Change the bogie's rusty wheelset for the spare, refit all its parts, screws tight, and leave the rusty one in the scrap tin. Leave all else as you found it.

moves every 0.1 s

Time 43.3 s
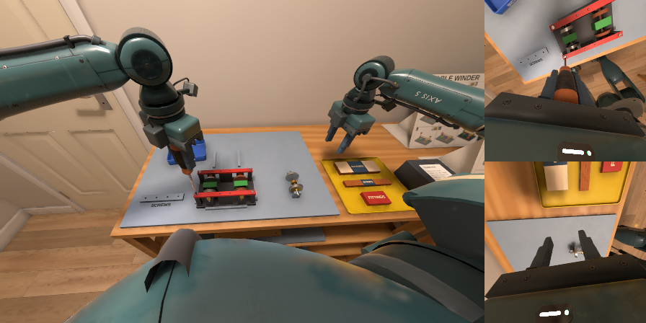C547 R573587349500600500524500403050e620539291 L467571315500600500590500456029e400523280 E482547

L499503501500442500500
L500503500500442500500
L500503500501442500500e499492497
L500503500501442500500
L500503500500442500500e500490497
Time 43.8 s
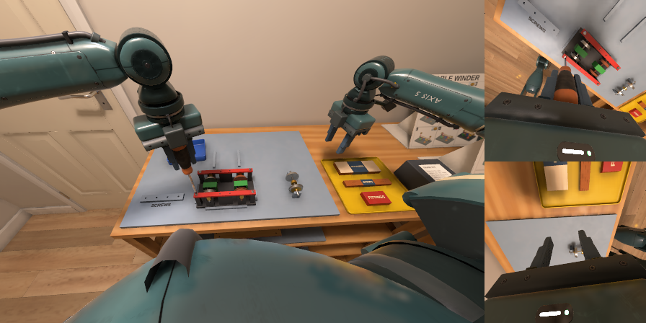C547 R573587349500600500524500403050e620539291 L466571315500600500581500558029e400518279 E482547

L500503500500442500500
L500502500501446500500
L500499500501465500500
L500495500500490499500
L500494500500521499500
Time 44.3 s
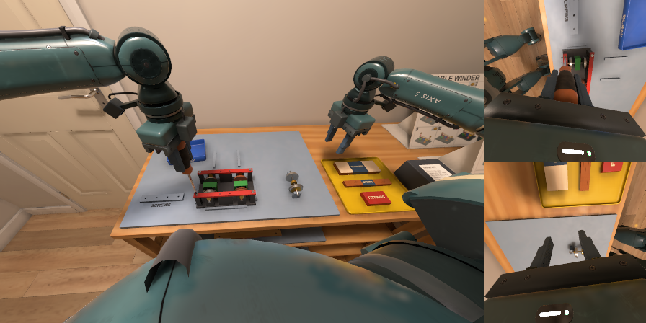C547 R573588349500600500524500403050e620539291 L466570315500600500524500597029e400515278 E482547

L500497500500545500500e499505501
L500500501500554500500
L501500501500556500500
L500501500500557500500e500509503
L500500500500557500500
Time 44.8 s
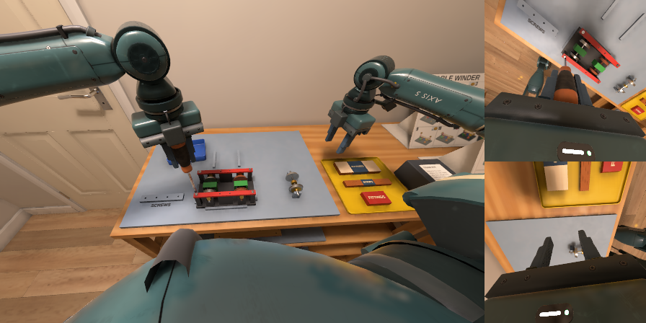C547 R573587349500600500524500403050e621539291 L466569315500600500593500536029e400519279 E482547

L501500500500557500500
L501500500500557500500e501506502
L501500500500557500500
L500500499500557500500
L500500499499556500500e500507502
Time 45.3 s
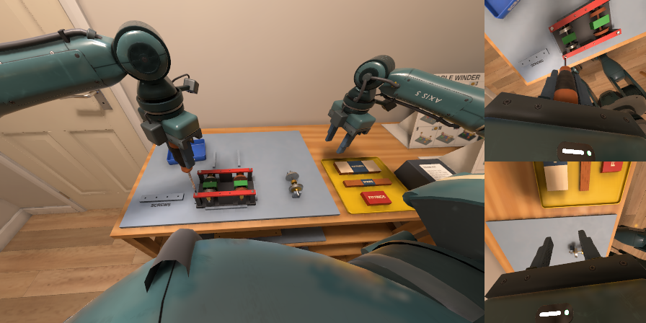C547 R573587349500600500524500403050e620539291 L467569315500600500576500435029e400523280 E482547

L500500500499556500500
L501500500500557500500
L501500499500557499500e500506501
L500500499500557500500
L499500499500556500500
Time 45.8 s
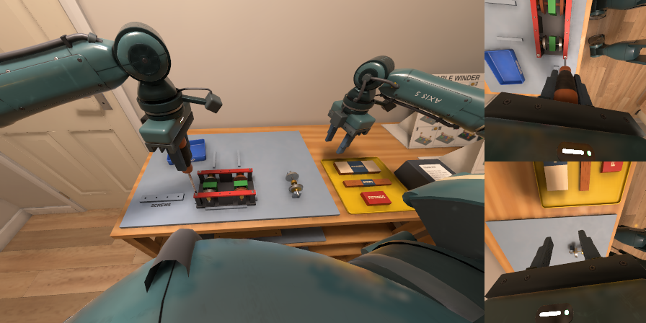C547 R573587349500600500524500403050e620539291 L467569315500600500480500402029e400527281 E482547

L500500500500557500500e499503500
L499500500500557500500
L499500499500557500500
L500500499500556499500
L500500500500556499500e500495499
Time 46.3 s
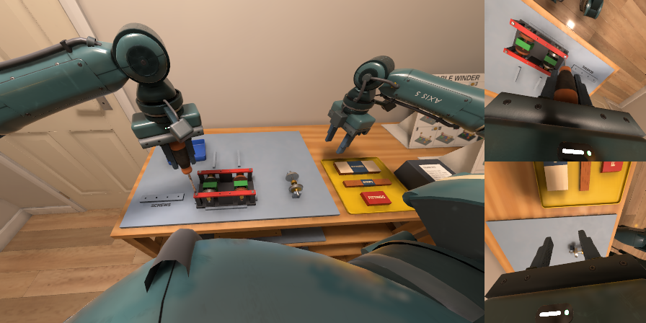C547 R573587349500600500524500403050e620539291 L467570315500600500404500471029e400530282 E482547

L499501500500553500500e498489497
L499503500500533500500
L500506500500512500500
L500505500
hold
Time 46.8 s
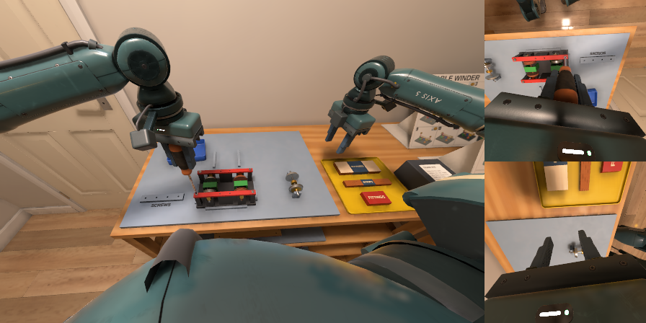C547 R573587349500600500524500403050e620539291 L466571315500600500402500522029e400528281 E482547

hold
L500503501500476500500
L501503501500452500500
L501503501500443500500e500494499
L501503501500442500500
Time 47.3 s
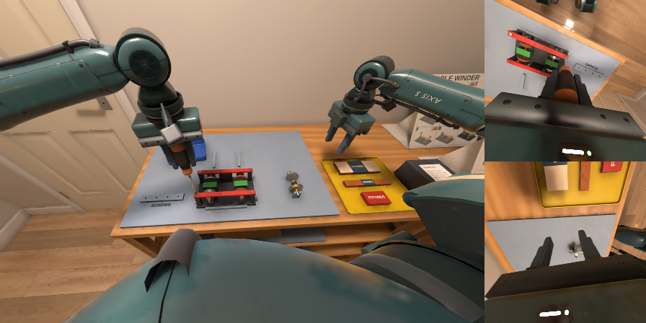C547 R573587349500600500524500403050e620539291 L467571315500600500406500467029e400527281 E482547

L501503501500442500500
L501503501500442500500
L501503501500442500500e501492499
L501503501500442500500
L500503500501442500500
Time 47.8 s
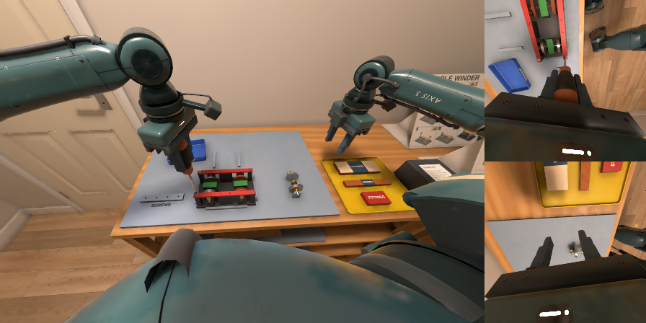C547 R573587349500600500524500403050e620539291 L467571315500600500484500401029e400523280 E482547

L500503501501442500500
L500503501500442500500e500493498
L500503501500442500500
L500503501500443500500
L500503501500442500500e500492498
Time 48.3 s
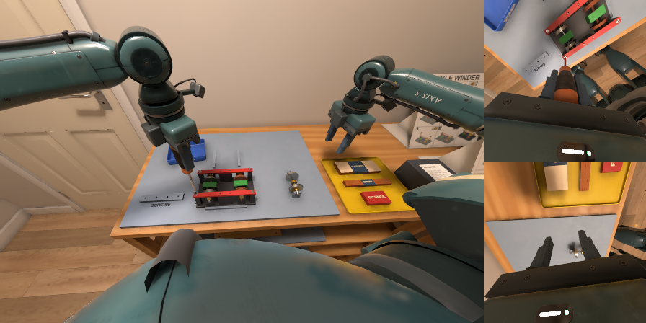C547 R573587349500600500524500403050e620539291 L467570315500600500579500438029e400519280 E482547

L500503501500442500500
L500503500501442500500
L500503500501442500500e500492497
L500503500500442500500
L500503500500442500500
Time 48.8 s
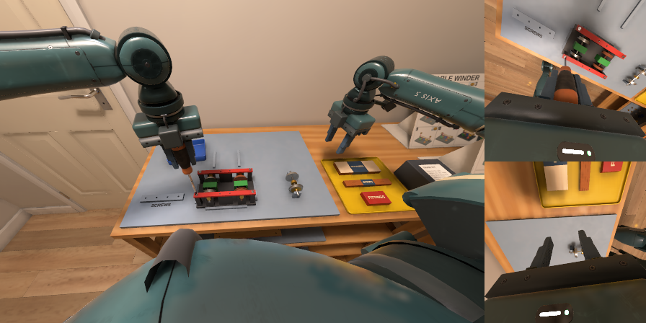C547 R573587349500600500524500403050e620539291 L466571315500600500592500540029e401514278 E482547

L500502500500442500500e502489497
L500502500500442500500
L500502500501446500500
L500498500501466500500
L500495500500492500500
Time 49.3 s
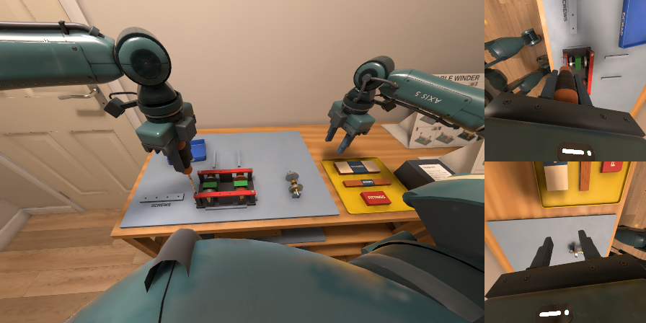C547 R573587349500600500524500403050e620539291 L466571315500600500523500597029e401510277 E482547

L501494500500521500500e500500500
L501497500500544500500e499505502
L500500501500555500500
L500501501500557499500
L501500500500557499500e498509502
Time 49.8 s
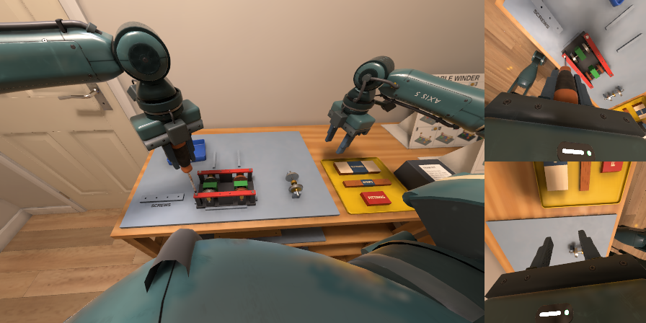C547 R573587349500600500524500403050e620539291 L466569315500600500584500555029e401514278 E482547

L501500500500556500500
L501500500500556500500
L500500500500557500500
L500500500500557500500e500507502
L500500500500557500500
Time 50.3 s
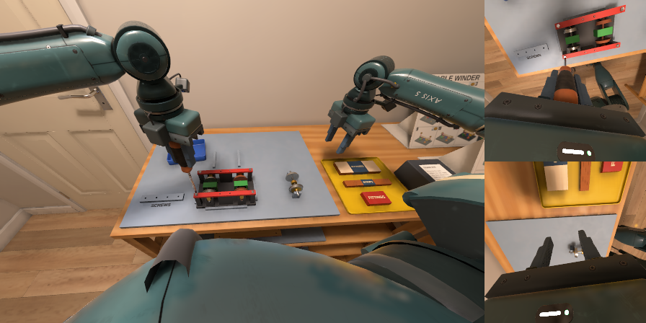C547 R573587349500600500524500403050e621539291 L467569315500600500588500453029e400518279 E482547

L501500499500557500500
L501500499500557500500e500507502
L500500499500557500500
L500500499500556500500
L500500500500556500500e499506501
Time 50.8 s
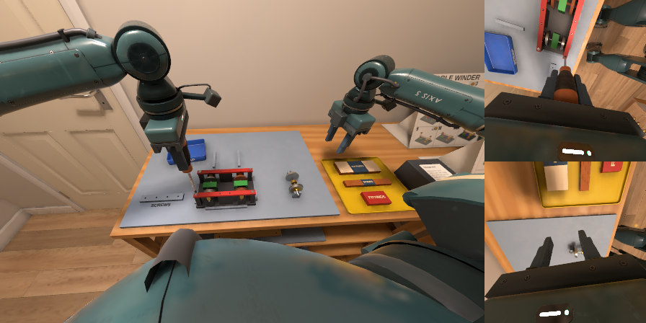C547 R573587349500600500524500403050e620539291 L467569315500600500501500400029e400523280 E482547

L500500500500557500500
L500500499500557500500
L500500499500557500500e500505501
L499500500500557500500
L499500500500556500500
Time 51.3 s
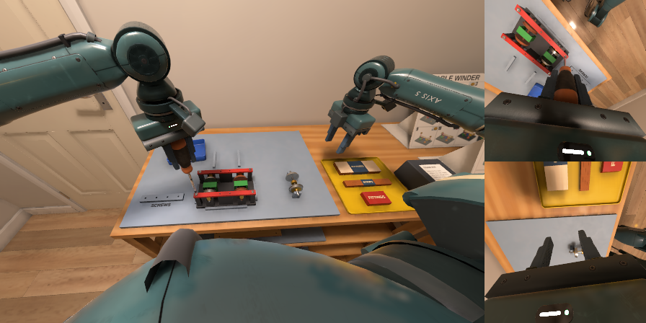C547 R573587349500600500524500403050e620539291 L467569315500600500413500451029e400526281 E482547

L499500500499556500500
L500501500499553500500e501503501
L500504500500533499500
L500506500500512499500
L499504500500502500500
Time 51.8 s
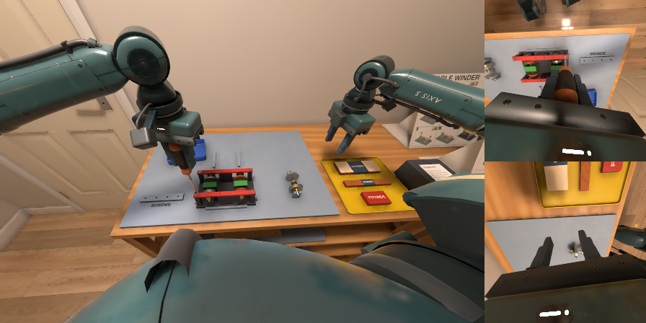C547 R573587349500600500524500403050e620539291 L466570315500600500402500521029e400529281 E482547

L500503500
hold
hold
L500503500500476500500
L500503500500453500500
L500503500500445500500
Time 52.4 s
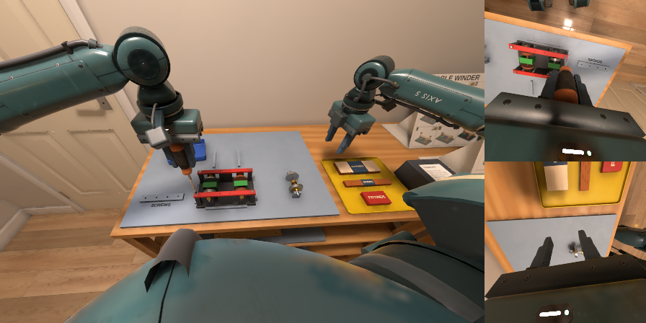C547 R573587349500600500524500403050e620539291 L466570315500600500401500488029e400529281 E482547

L501503501500444500500e500494499
L501503501500443501500
L501503501500443500500
L500502501500443500500
L500502501500443500500e499492498
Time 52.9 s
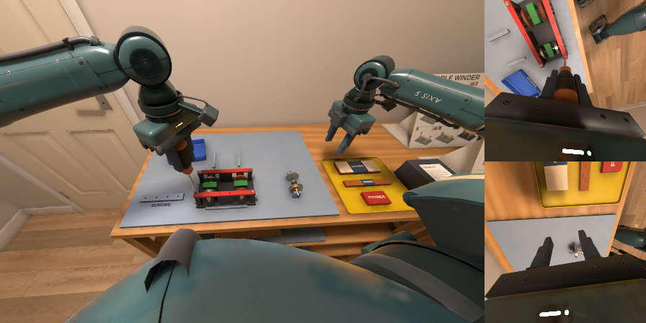C547 R573587349500600500524500403050e620539291 L467570315500600500461500408029e400526281 E482547

L500502501500443500500
L500502500500444500500
L500502500500444500500
L500502501500443500500e500492498
L500502501500443500500
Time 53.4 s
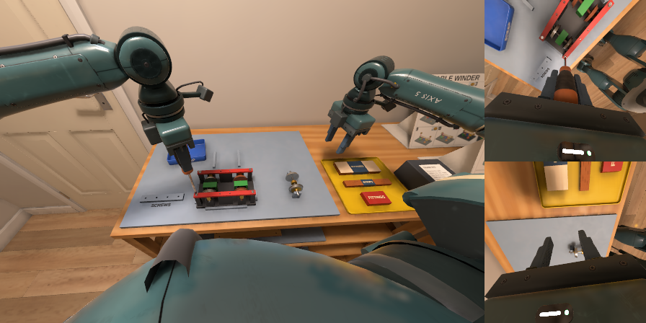C547 R573587349500600500524500403050e620539291 L467571315500600500560500420029e400522280 E482547

L500502501500444500500
L500502501500444500500
L500502500501443500500e500490497
L500502500501443500500
L500502500501443500500
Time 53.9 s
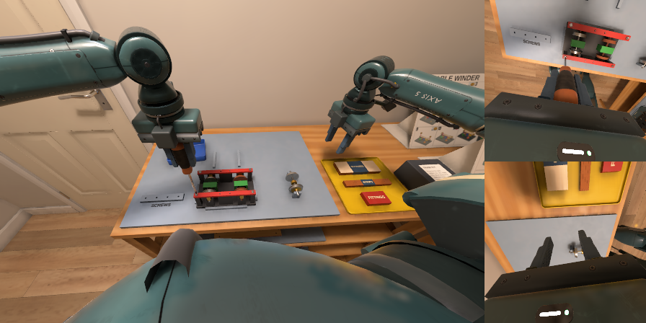C547 R573587349500600500524500403050e620539291 L466571315500600500599500512029e400517279 E482547

L500502501500443500500
L500502500500444500500e501490497
L500502500500444500500
L500502500501443500500
L500502500500443500500e501489496
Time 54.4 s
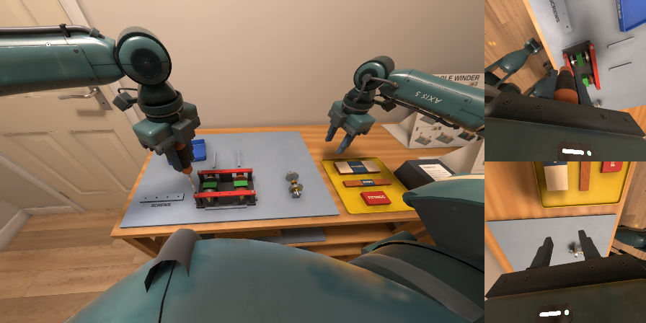C547 R573587349500600500524500403050e620539291 L466571315500600500539500592029e401512278 E482547

L500502500500447500500
L500502500500467500500
L500502500501488500500
hold
L500502500500499500500
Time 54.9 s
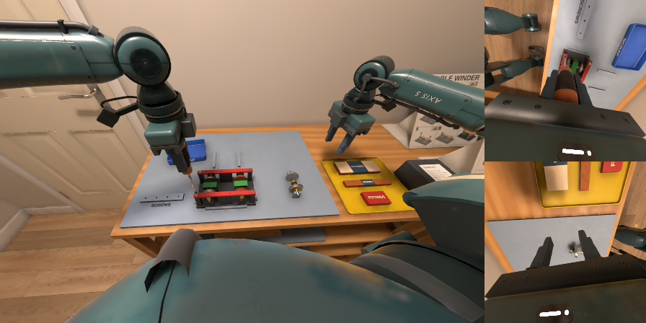C547 R573587349500600500524500403050e620539291 L466571315500600500490500600029e401509276 E482547

L500501501
L500495501500501500500
L500489502500506500500
L500490504500523500500
L500495505500541500500
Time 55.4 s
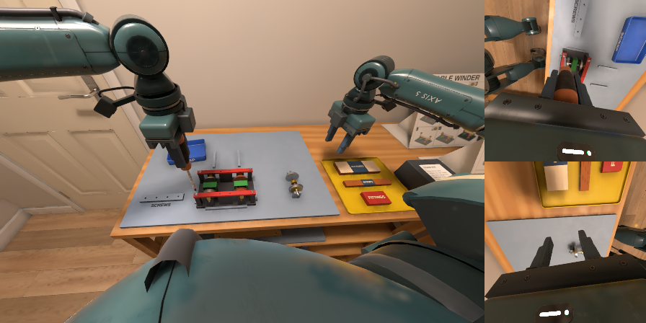C547 R573587349500600500524500403050e620539291 L466567316500600500506500600029e402509277 E482547

L500499507500551500500e500509504
L499500508500555500500e500509504
L499499508500557499500e501510505
L499499508500557499500e501510505
L500500508500556500500e502510505
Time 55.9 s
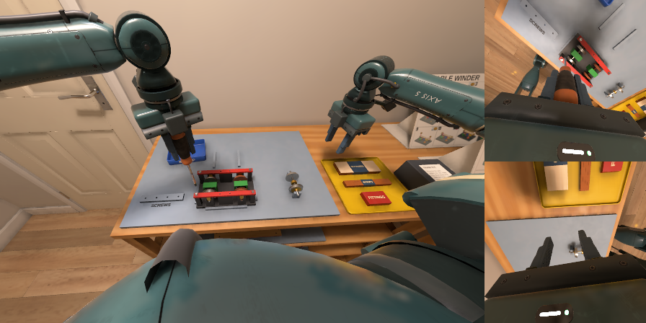C547 R573587349500600500524500403050e621539291 L466567320500600500588500547029e402515279 E482547

L500500508500556500500e503509505
L500500508500557500500e503510505
L499500509500557500500e504508505
L500500509500557500500e503507504
L500499508500556500500e503508504
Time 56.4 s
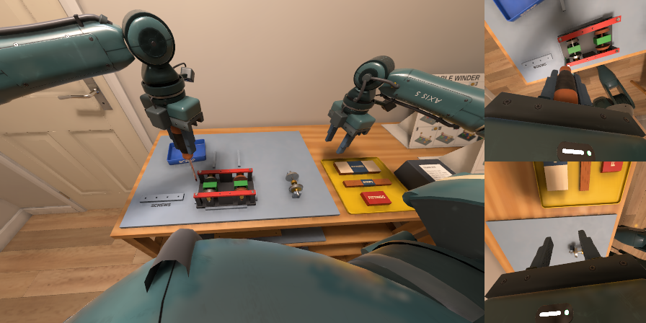C547 R573587349500600500524500403050e621539291 L466567325500600500584500445029e404520282 E482547

L499500508500556500500e502508503
L499500508500557500500e503506503
L500499508500557500500e504504503
L500499508500556499500e503505503
L500500508500556499500e503505503
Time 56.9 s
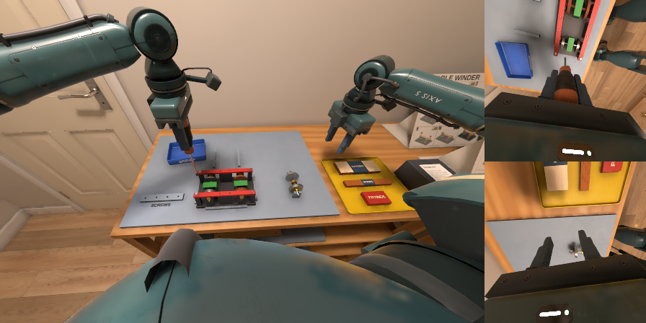C547 R573587349500600500524500403050e620539291 L465567329500600500493500400029e406523284 E482547

L499500508500557500500e504504503
L500500508500557500500e505503503
L500500508500556500500
L500499508500556500500
L499499508500557499500
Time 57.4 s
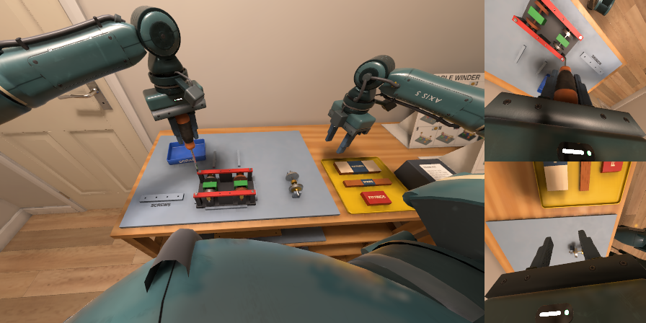C547 R573587349500600500524500403050e620539291 L465566334500600500409500458029e409525286 E482547

L500500507500555499500e503502502
L500502507500551499500e502501501
L500504505501536500500
L500507504501519500500
L500505502500508500500
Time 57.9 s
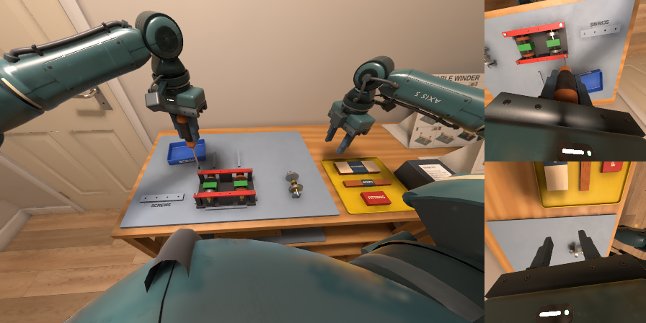C547 R573587349500600500524500403050e620539291 L465569337500600500405500532029e410528287 E482547

hold
hold
hold
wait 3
L500502499
L500505499
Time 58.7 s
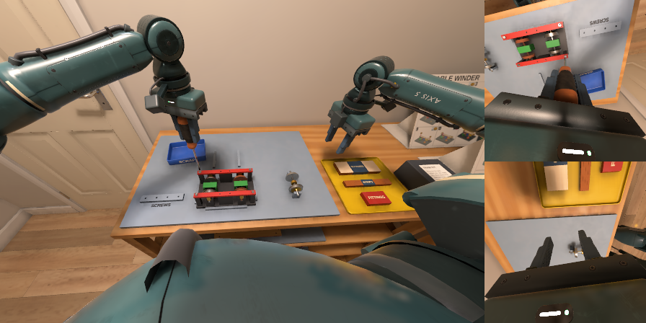C547 R573587349500600500524500403050e620539291 L465570337500600500406500534029e410528287 E482547

L499508499
L499508500
L500505500
hold
hold
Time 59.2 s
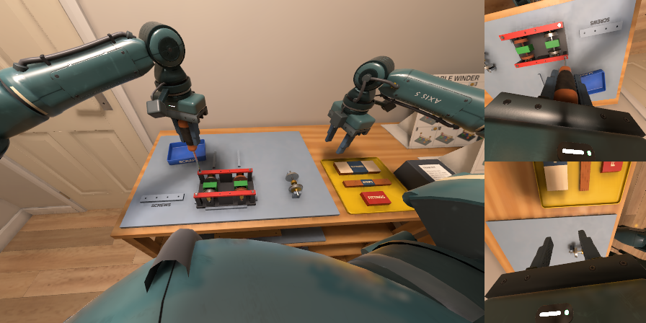C547 R573587349500600500524500403050e620539291 L465571337500600500406500534029e409529287 E482547

L500504500500476500500
L500504501500453500500
L500503501500444500500e499498499
L500503501500443500500
L500503501500443500500
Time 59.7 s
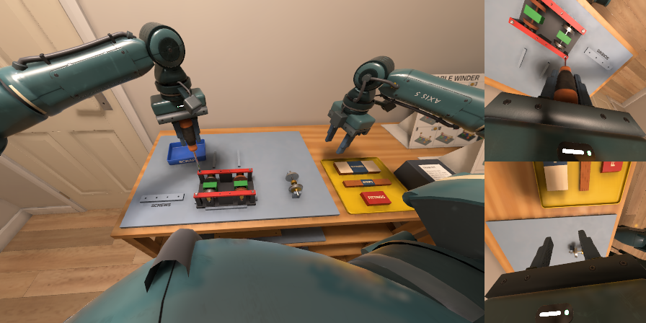C547 R573587349500600500524500403050e620539291 L465572337500600500414500450029e409529287 E482547

L500503501500443501500e501497500
L500503501500443501500
L500503501500443501500
L500502501500443500500e499498499
L499502501500443500500
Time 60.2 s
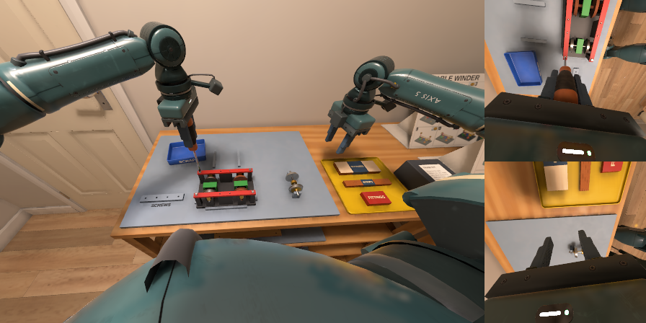C547 R573587349500600500524500403050e620539291 L465572337500600500502500400029e410527287 E482547

L500502501500443501500
L500502500500443501500e500496499
L499502500500443501500
L499502500500443500500
L499502500500443500500e499496499
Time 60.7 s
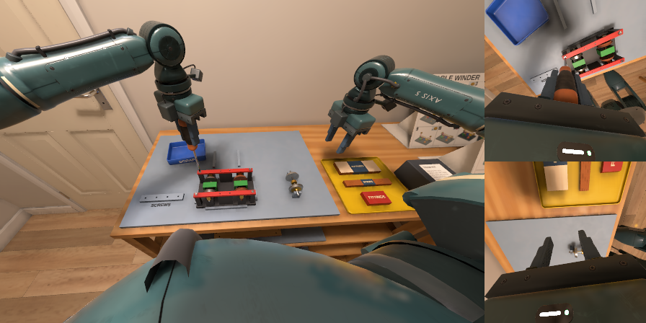C547 R573587349500600500524500403050e620539291 L465571337500600500589500454029e410525287 E482547

L499502500500443501500
L500502500500443501500
L500502500500443500500e500495499
L499502500500443500500
L499502500500444500500
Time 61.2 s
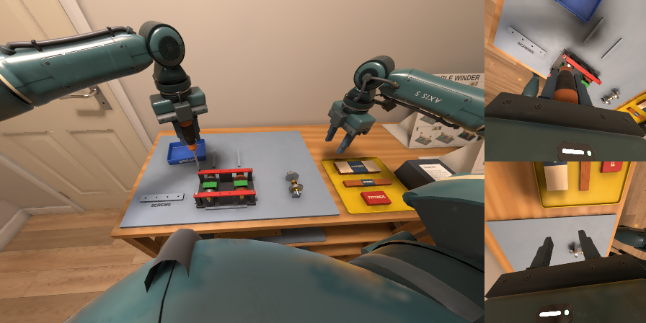C547 R573587349500600500524500403050e620539291 L465571337500600500584500555029e409523286 E482547

L500502500500443500500
L500502500500443500500e500494499
L500502500500443500500
L500501500500447500500
L500498500500467500500
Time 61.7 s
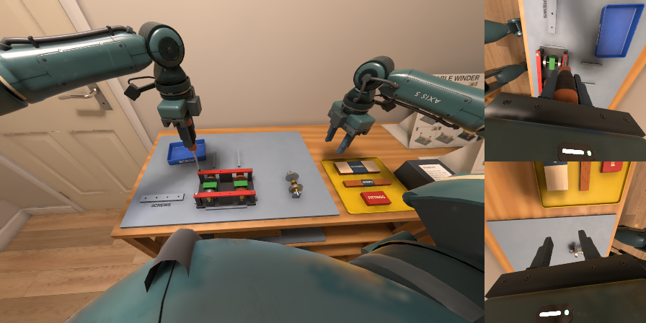C547 R573587349500600500524500403050e620539291 L465571337500600500499500600029e409521285 E482547

L500494500500492500500
L500494500500522500500
L501497500500545500500e502500501
L500500500500554500500
L500500501500556500500
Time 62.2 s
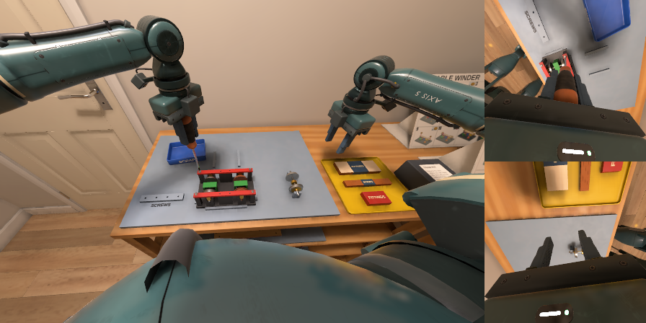C547 R573587349500600500524500403050e620539291 L465570337500600500558500582029e410521285 E482547

L500500501500557500500
L500500500500557500500e500503501
L501500500500557499500
L500500500500557500500
L500500500500556500500e501503501
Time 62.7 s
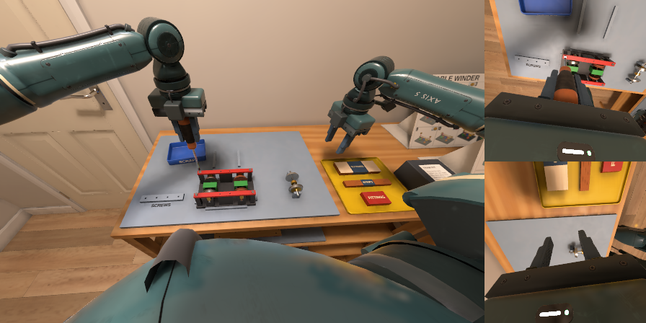C547 R573587349500600500524500403050e621539291 L465570337500600500599500488029e410524286 E482547

L501500500499556500500
L500500500500557500500
L500500500500557500500e499503500
L500500500500557500500
L501500500500557500500
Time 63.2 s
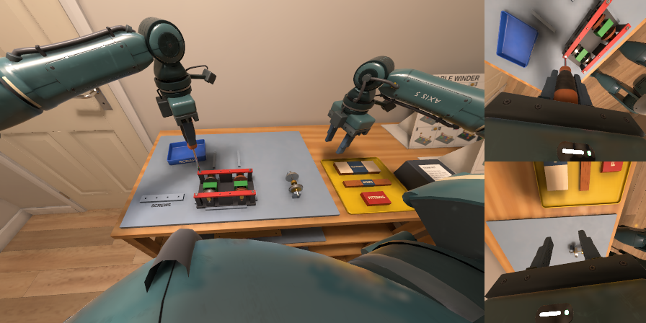C547 R573588349500600500524500403050e620539291 L465570337500600500537500407029e410526287 E482547

L501500500500556500500e500502500
L500500499500556500500
L500500499500557500500
L500500500500557499500e499503500
L500500500499557499500
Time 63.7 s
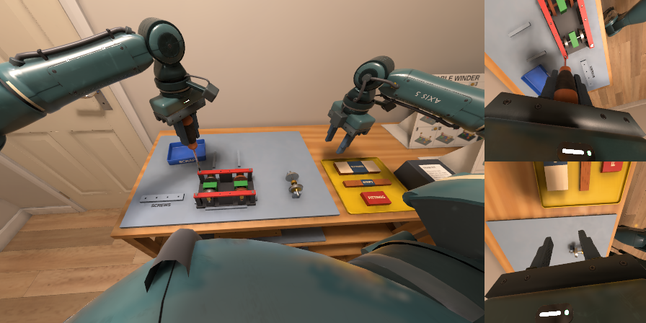C547 R573587349500600500524500403050e621539291 L465570337500600500436500423029e410528287 E482547

L499500500500556500500
L500500500500557500500e499500499
L500500500500553500500
L500503500500533500500
L500507499
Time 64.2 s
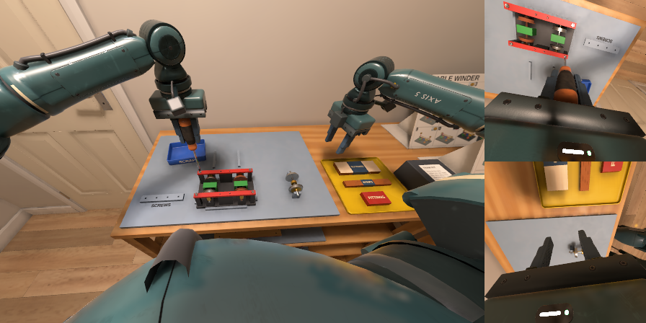C547 R573588349500600500524500403050e620539291 L465571337500600500400500495029e410529287 E482547

L500505500500502500500
hold
hold
hold
L500502500500476500500
L500502500501452500500
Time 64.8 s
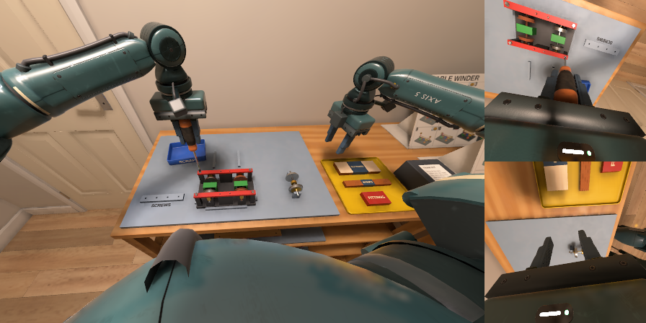C547 R573588349500600500524500403050e620539291 L465572337500600500402500482029e410530287 E482547

L500502500501443500500e500497500
L500502501500442500500
L500502501500442500500
L500502501500442500500e500497500
L500502501500442500500
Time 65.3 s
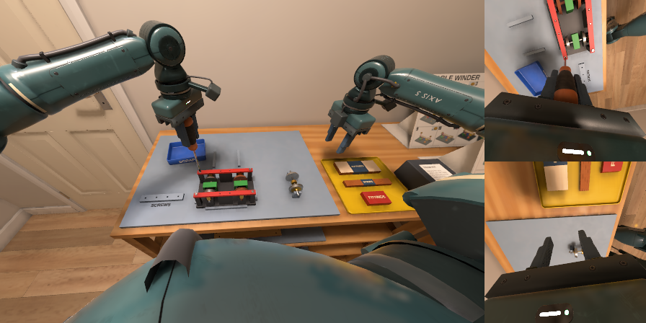C547 R573587349500600500524500403050e620539291 L465571337500600500468500405029e410528287 E482547

L500502501500442500500
L500502501500442501500e500497499
L500503501500442501500
L499503500500442501500
L499503500500442500500e498498499
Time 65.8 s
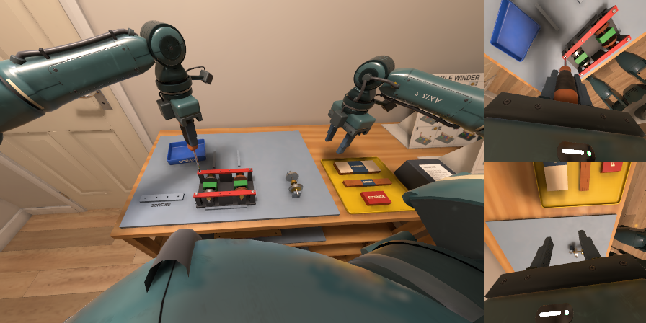C547 R573587349500600500524500403050e620539291 L465571337500600500568500427029e410527287 E482547

L499503500500442500500
L499503500500442501500
L500503500500442501500e500496499
L499503500500442501500
L499503500500442500500
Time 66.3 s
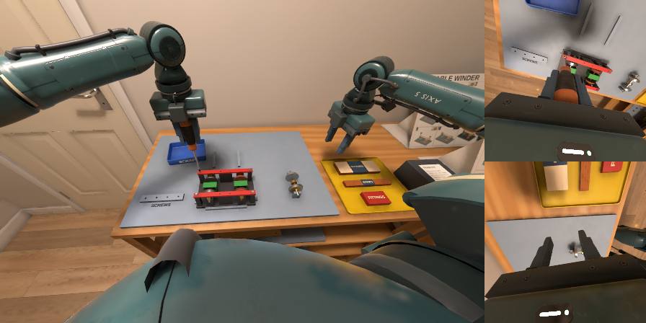C547 R573587349500600500524500403050e620539291 L465571337500600500597500525029e410525286 E482547

L499503500500442500500e499497499
L500503500500442500500
L500503500500442501500e501493499
L500503500500442500500
L500502500500446500500
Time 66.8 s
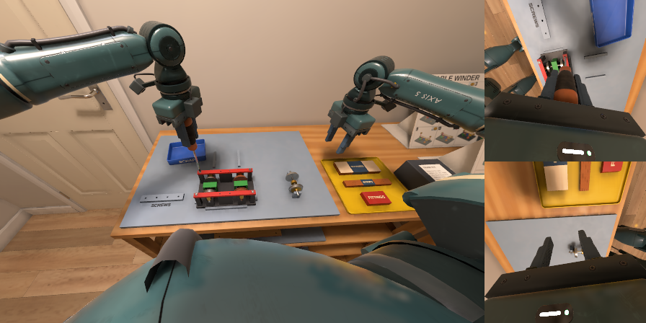C547 R573587349500600500524500403050e620539291 L465571337500600500525500597029e409522286 E482547

L500499500500465500500
L500495500500491500500
L500494500500521500500
L500497500500544500500e500501500
L500500500500554500500
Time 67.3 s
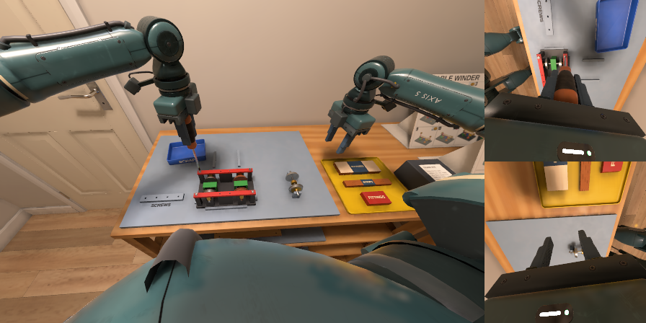C547 R573587349500600500524500403050e620539291 L465570337500600500529500596029e410521286 E482547

L500500501500556500500
L500500500500557499500e500503501
L500500500500557499500
L500500500500557500500
L500500500500557500500
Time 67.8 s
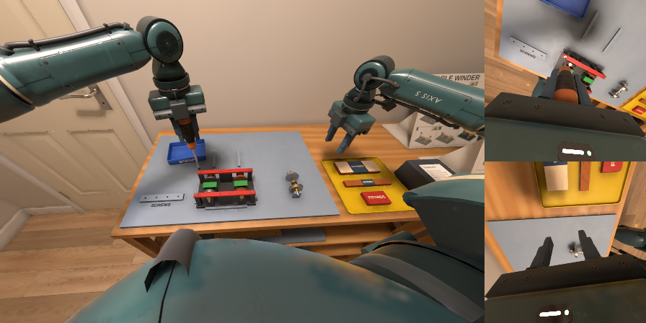C547 R573587349500600500524500403050e620539291 L465570337500600500598500521029e410524286 E482547

L501500500500557500500e501502501
L500500500500556500500
L501500500500556500500
L501500500500557500500
L500500500500557500500e501501501
